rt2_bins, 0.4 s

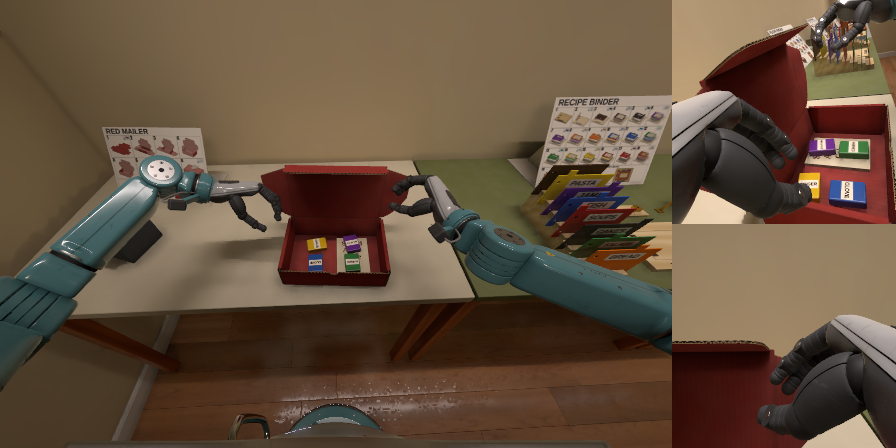R 527 -135 220, 51 65 -56, 85 -30 43, 23, tips 15 28 125, 21 66 125, 4 66 126. L 517 158 157, -26 -50 -83, -61 75 -26, 26, tips 15 -26 125, 21 -67 126, 4 -68 125. Base. Head 0 48. Camera 138 0 566, 67 0 -74, 0 -100 0

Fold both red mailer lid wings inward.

0 158 97 118 174 159 156 195 128 128 128 128 128 128 128 128 128 135 134 140 99 158 165 185 128 128 128 128 128 128 128 128 128 128 128 128 128 128
